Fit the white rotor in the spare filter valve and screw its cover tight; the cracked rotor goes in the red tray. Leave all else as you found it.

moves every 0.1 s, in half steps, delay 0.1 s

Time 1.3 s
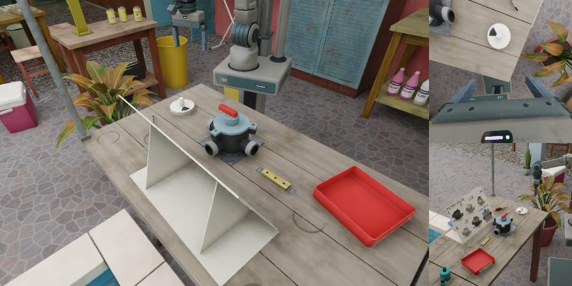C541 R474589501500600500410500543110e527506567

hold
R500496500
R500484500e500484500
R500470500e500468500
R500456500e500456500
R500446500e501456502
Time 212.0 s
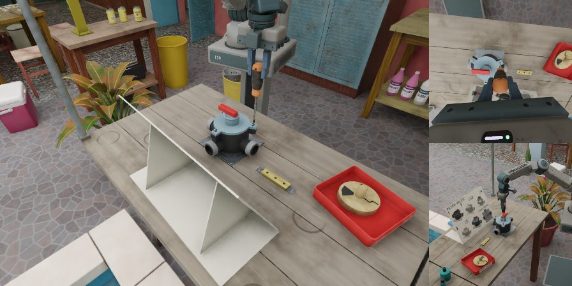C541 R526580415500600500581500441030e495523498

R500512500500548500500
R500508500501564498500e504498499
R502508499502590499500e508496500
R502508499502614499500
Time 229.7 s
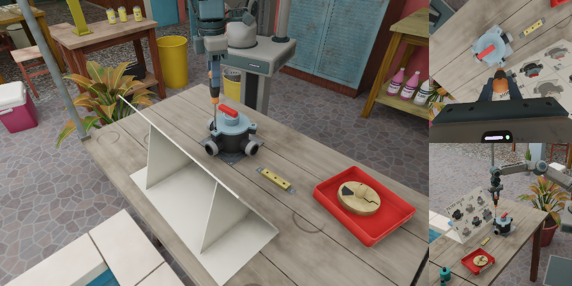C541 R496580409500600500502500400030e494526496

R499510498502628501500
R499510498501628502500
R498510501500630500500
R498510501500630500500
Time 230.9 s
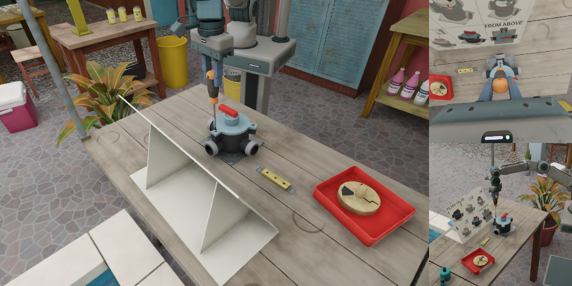C541 R496580409501600500455501589030e503519496

R501510502502628501500e514496498
R501510502502628501500
R501510502502628501500
R500510500502626501500
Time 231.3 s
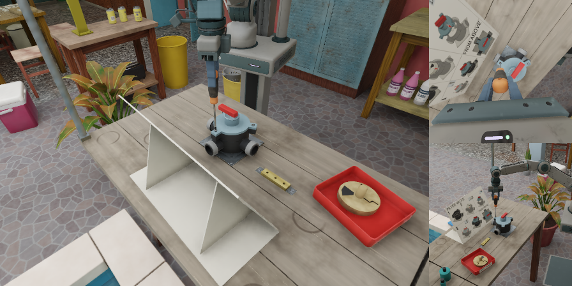C541 R496580409501600499541500591030e507518497

R502510499502610501500
R500510500502586501500
R500510500502550499500
hold
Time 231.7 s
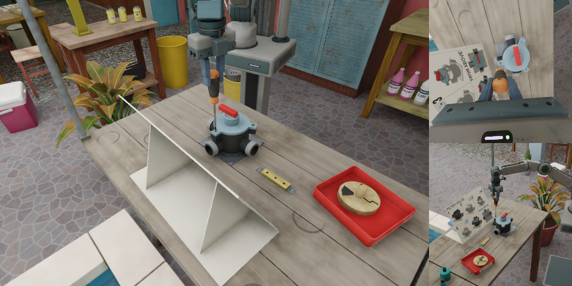C541 R496580409500600499590500544030e510518496

hold
R501508502502500501500
R501506502502496501500
R500492500502480499500
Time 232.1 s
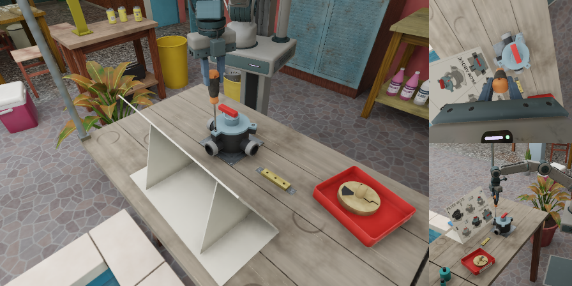C541 R496580409500600499592500540030e510517496

R498476501502458499500
R499464502502422499500
R501464502500392500500
R500478500500376500500e481506505
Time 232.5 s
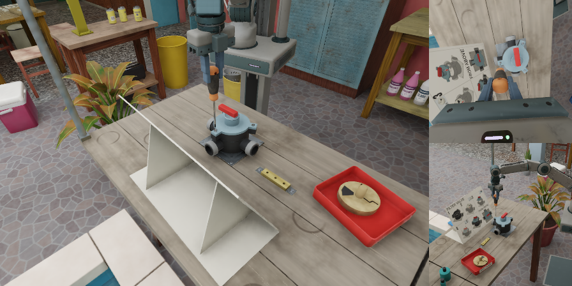C541 R496576409500600501576499565030e509518496

R498492501499374498500e478506504
R498498501499374498500
R498500501499374498500
R499500498500372500500
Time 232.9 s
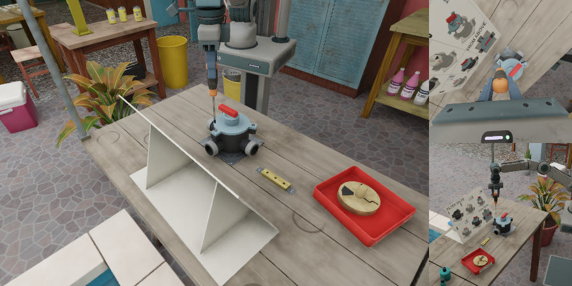C541 R496574409500600500487500599030e505519496

R498500499500372500500
R499498498499374498500
R502498499499374498500
R500500500500372500500
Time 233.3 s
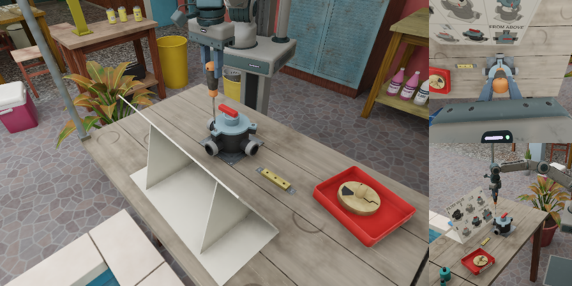C541 R496574408500600500415500552030e503521496

R500500500500372500500e484508500
R502500499500374500500
R500498500499374498500
R502500499499372498500
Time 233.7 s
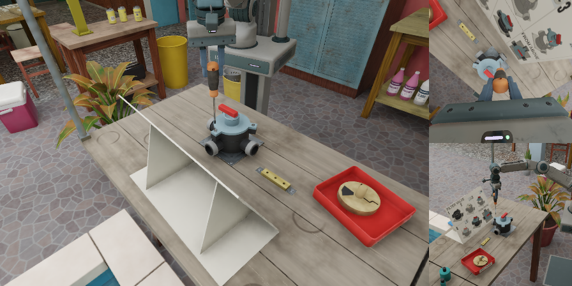C541 R496574408500600500406500466030e500522496

R502498499500372500500
R502500499500372500500
R502498501500374500500e485512500
R502498501499374498500
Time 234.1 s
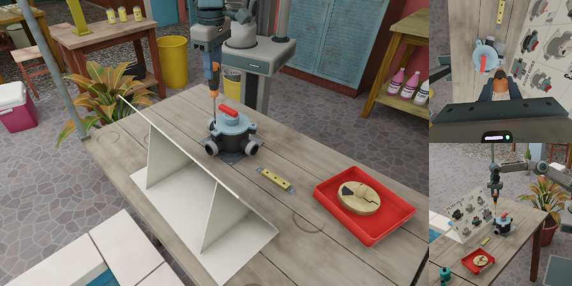C541 R496574408500600501458501409030e499524495

R501498502499384498500
R500498500498424499500
R502500499498466501500
R500498500
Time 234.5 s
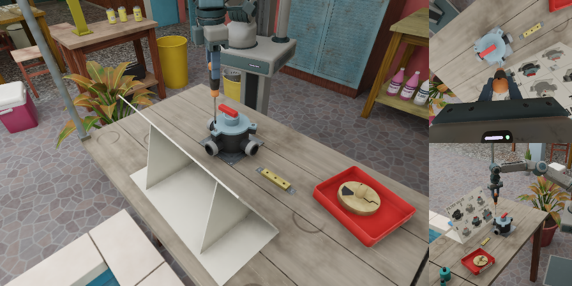C541 R496574408500600500533500406030e496525496

hold
hold
R499512502500466500500
R499524502500436500500
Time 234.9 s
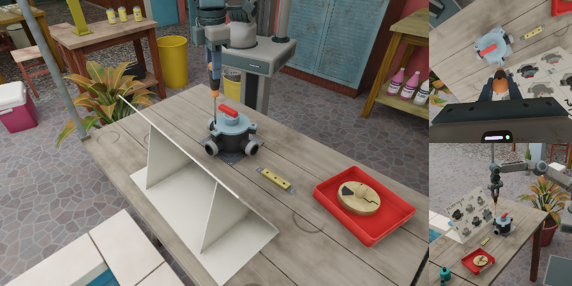C541 R496574408500600500536500407030e495525496

R498528501500436500500
R500520500500458500500
R501518502500492500500
R501516502500524500500
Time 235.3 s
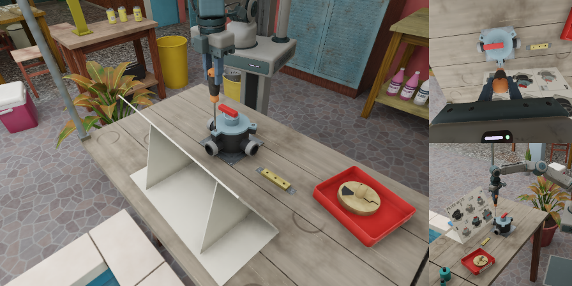C541 R496579408500600500567500426030e493527496

R498510499500548500500
R499510498500564500500
R499510498502590499500
R498508499500612500500e506496498
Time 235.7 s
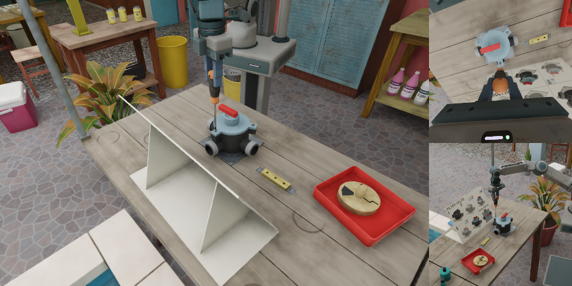C541 R496580408500600500538500408030e494525496

R498508499501626502500e508498498
R498508499502628501500e510498497
R498508499501630502500
R498508499501630502500
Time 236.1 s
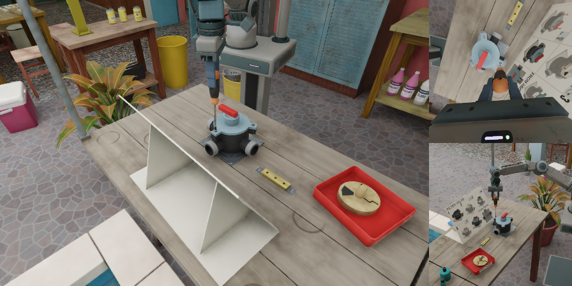C541 R496580408500600500465500406030e496525496

R498508501501630502500
R498508501501628502500
R498508501501628502500
R498508501502630501500
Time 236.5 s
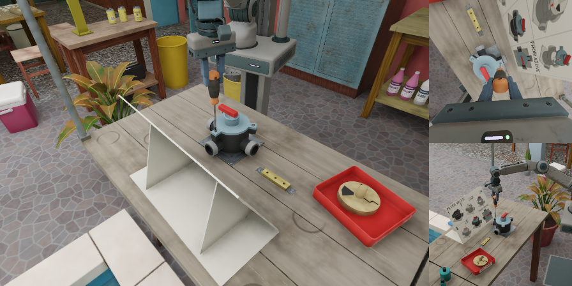C541 R496580408500600500405500469030e499522497

R498508501502630501500
R498508501502630501500
R498508501501628502500e510494499
R498508501501628502500
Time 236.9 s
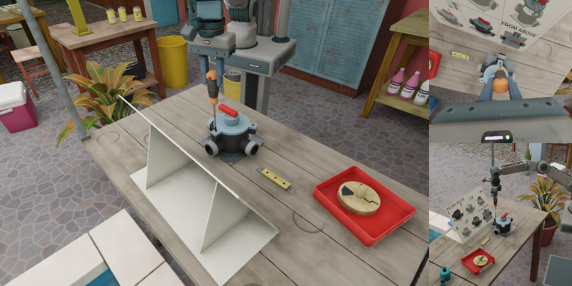C541 R496580409501600500423501564030e503520496

R498508501501630502500
R500508500502630501500
R500508500502630501500
R500508500502628501500
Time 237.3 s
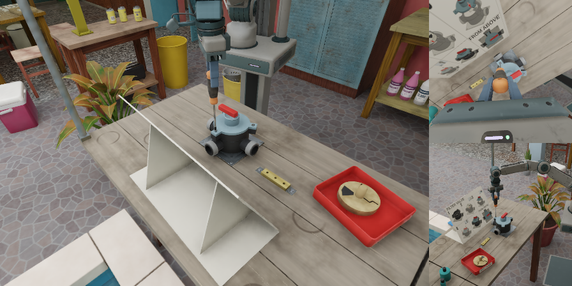C541 R496580409501600500501500600030e506519496

R501508502501630502500
R500506500502626501500
R500506500502606501500
R500504500502574501500e507504496
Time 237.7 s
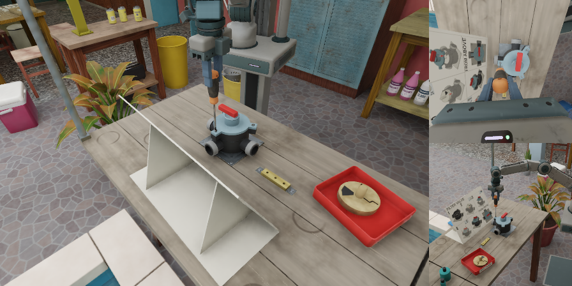C541 R496580409501600500578499563030e510518496

R500490500501524502500
R498476501501476502500
R498464501500426500500
R501466502500394500500
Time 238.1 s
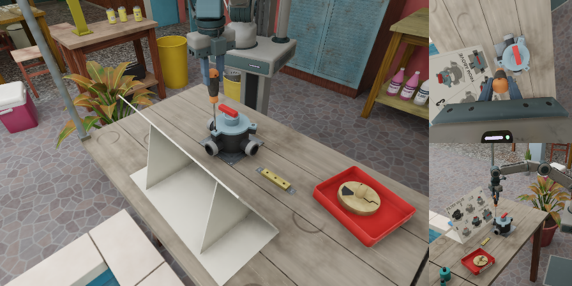C541 R496578408500600500585500553030e510518496

R498480501500378500500
R498492501500374500500
R498498501499372498500
R500498500499372498500
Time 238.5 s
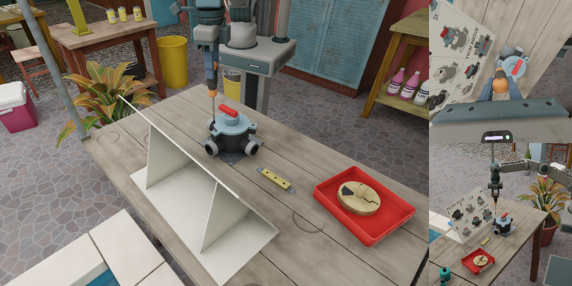C541 R496574409500600500510500600030e507519496

R498500501500372500500
R500500500500374500500
R500500500500374500500e481510499
R499498498500372500500
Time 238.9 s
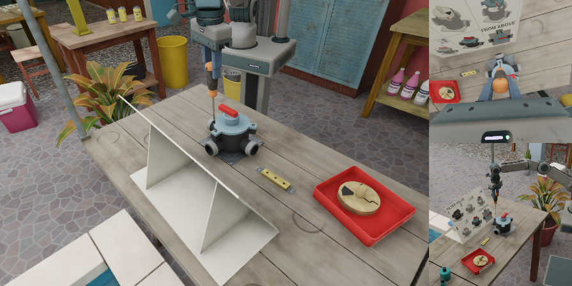C541 R496574409500600500437500577030e505519496

R499498498499372498500
R502498499499374498500
R502500499500374500500
R500500500500372500500
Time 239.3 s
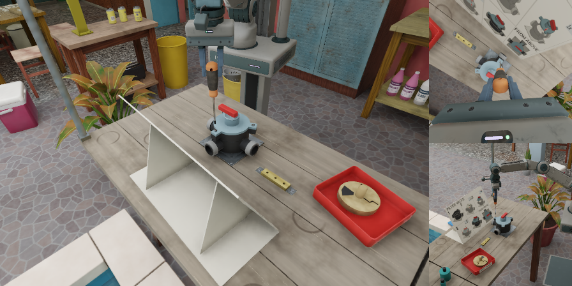C541 R496574408501600500401501488030e501522496

R500500500500372500500
R502500499500372500500
R502498501500374500500e484508500
R502498499499374498500
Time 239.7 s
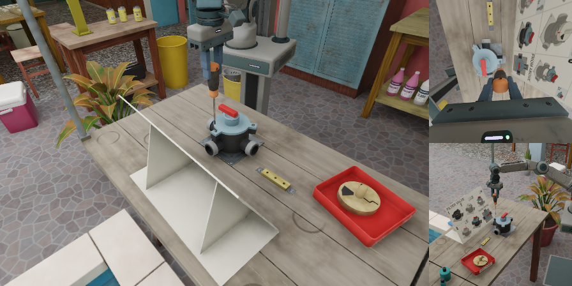C541 R496574408500600501448500415030e499524496

R500498500499374498500
R501500502499382498500
R502500501498424501500
R501498502498468501500
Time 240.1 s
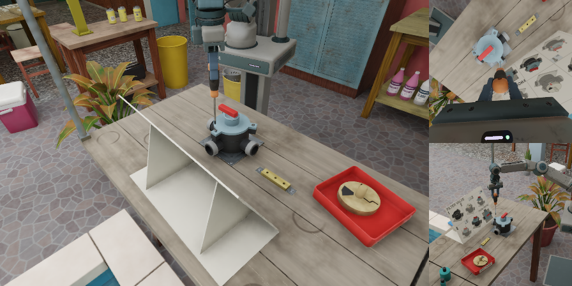C541 R496575408500600501521501402030e497525496

R500498500500492500500
R500498500
hold
hold
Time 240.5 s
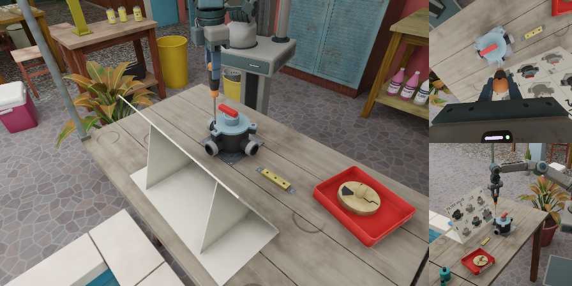C541 R496575408500600500535500406030e497525496

hold
hold
R501512502500468500500
R501524504500440500500
R501526502500440500500
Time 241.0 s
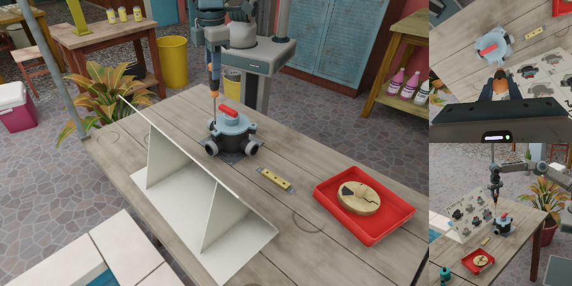C541 R496576408500600500548500412030e495525496

R500520500500462500500
R501516502500494500500
R501516502500528500500
R498510501500570500500
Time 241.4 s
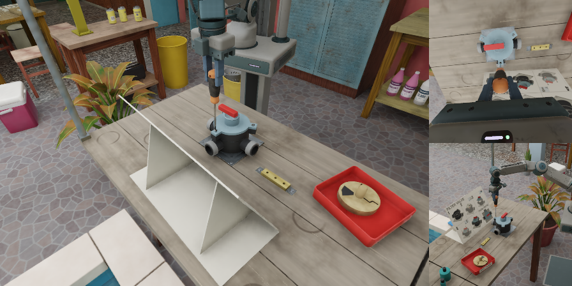C541 R496580408500600500565500424030e494526496

R499510498502604499500e506500498
R499508498502622501500e508500500
R498508501502628501500e511496501
R498508501500630500500
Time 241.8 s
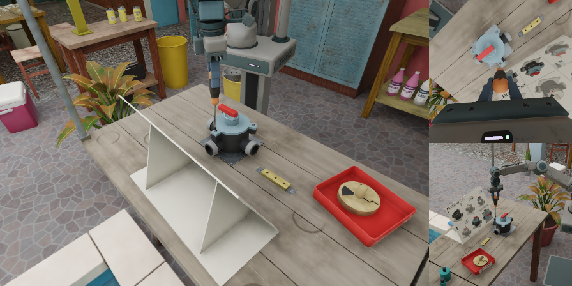C541 R496580408500600500497500400030e496524496

R498508501502630499500
R498508501502628501500
R498508501502628501500
R498508501502630501500
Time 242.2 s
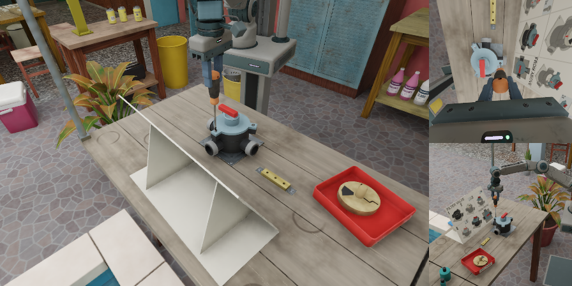C541 R496580408500600500420500440030e499522497

R499508502502630501500
R499508502502630501500
R499508502502628501500e512494499
R499508502502628501500e512498497
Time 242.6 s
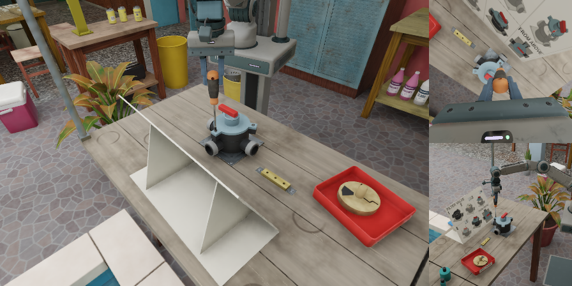C541 R496580409500600499403501526030e502520497

R499508502502628501500
R499508502502630501500
R501508502502630501500
R501508502502630501500
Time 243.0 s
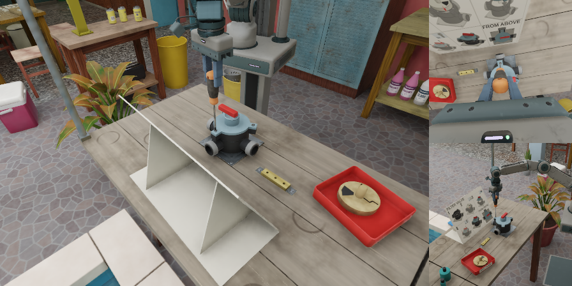C541 R496580409501600499459501591030e505518497

R501508502502628501500
R501508502504628501500
R501506502504630501500
R501506502502628501500
